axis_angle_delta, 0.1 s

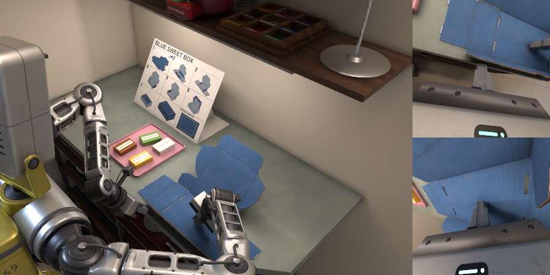R 440 -130 16, 3 48 -88, 2 -88 -48, 0. L 333 15 30, 56 -9 -82, 3 -99 12, 0. Base. Camera -79 -704 983, 54 56 -63, 72 -69 0

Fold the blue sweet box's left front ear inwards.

right position: -0.2 -0.1 -1.1; rotation: -0.60 0.79 -0.13 0.9; gripper: 0.0
left position: 0.0 0.9 -0.4; rotation: -0.69 0.73 0.00 1.5; gripper: 0.0
base: 0.0 0.0 0.0
